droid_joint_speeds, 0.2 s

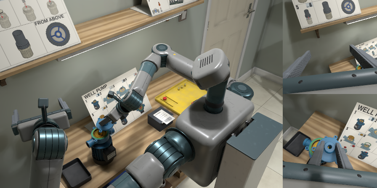R joints 98 -1 -96 118 -127 89 102, 533 169 1051, 63 22 -75, 33 -94 0, 35. L joints 14 75 61 129 -82 89 20, 411 481 1396, 92 -26 -28, -28 -96 -3, 128. Torso joints 723. Base. Camera -288 668 1939, 58 -54 -61, -68 -73 -1

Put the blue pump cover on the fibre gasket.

[-0.08, -0.17, -0.09, -0.18, -0.10, -0.07, 0.00, 0.78, 0.00, 0.01, -0.01, 0.01, 0.00, -0.01, 0.01, 0.00, 0.001, 0.000, 0.000, 0.00]
